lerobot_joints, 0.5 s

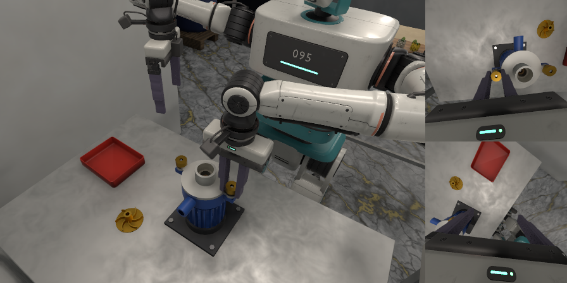R joints 120 67 -94 123 -67 103 124, 340 -280 279, 0 0 -100, -91 -42 0, 128. L joints 106 13 -98 87 -74 86 -102, 454 11 202, 0 0 -100, 10 -99 0, 27. Torso joints 347. Base. Camera 785 188 708, -59 -41 -69, -59 81 2
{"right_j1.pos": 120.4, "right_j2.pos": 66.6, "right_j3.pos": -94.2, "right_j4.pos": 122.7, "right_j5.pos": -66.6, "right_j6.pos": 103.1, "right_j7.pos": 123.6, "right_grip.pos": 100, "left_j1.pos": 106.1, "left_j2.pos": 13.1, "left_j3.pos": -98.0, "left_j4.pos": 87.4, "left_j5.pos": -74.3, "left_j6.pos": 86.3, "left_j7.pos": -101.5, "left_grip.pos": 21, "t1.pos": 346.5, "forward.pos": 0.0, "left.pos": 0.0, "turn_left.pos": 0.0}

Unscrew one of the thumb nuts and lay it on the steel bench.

{"right_j1.pos": 120.3, "right_j2.pos": 66.7, "right_j3.pos": -94.3, "right_j4.pos": 122.7, "right_j5.pos": -66.7, "right_j6.pos": 103.1, "right_j7.pos": 123.4, "right_grip.pos": 100, "left_j1.pos": 110.4, "left_j2.pos": 11.7, "left_j3.pos": -103.6, "left_j4.pos": 86.9, "left_j5.pos": -69.7, "left_j6.pos": 82.5, "left_j7.pos": -39.5, "left_grip.pos": 0, "t1.pos": 346.6, "forward.pos": -0.2, "left.pos": 0.0, "turn_left.pos": 0.0}
